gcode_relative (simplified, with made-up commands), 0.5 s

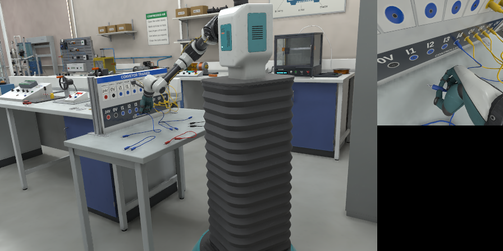R 298 -632 864, 44 14 -89, -35 -88 -31, 1, tips 18 34 106, 19 56 108, 7 45 62, -10 43 56, -22 42 51. Base. Camera 807 1181 1256, -40 -88 -25, -90 43 -6

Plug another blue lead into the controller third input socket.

G91 G1 X-34.2 Y-24.4 Z29.2 A-15.8 B0.8 C-13.2 S0.2
M100 (thumb) 1.4 2.5 -0.9
M100 (index) 0.1 -2.1 -0.9
